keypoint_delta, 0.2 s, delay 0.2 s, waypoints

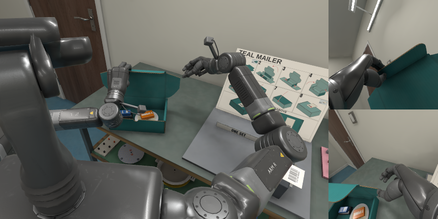R 103 418 739, -73 66 15, 21 0 98, 28, tips 15 25 124, 24 68 126, 6 68 125, -10 40 66, -21 39 60. L -137 402 707, 7 28 96, -2 96 -28, 0, tips 15 -46 121, 23 -58 124, 7 -58 127, -11 -42 56, -22 -41 51. Base. Camera 1441, 2 65 76, 100 -3 0

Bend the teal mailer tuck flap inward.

R500500500501500505499500496t500500500i500500500m500500500r500500500l500500499 L501499500499503499499503500t503481490i499511495m498521489r500500500l500500500 B500500500
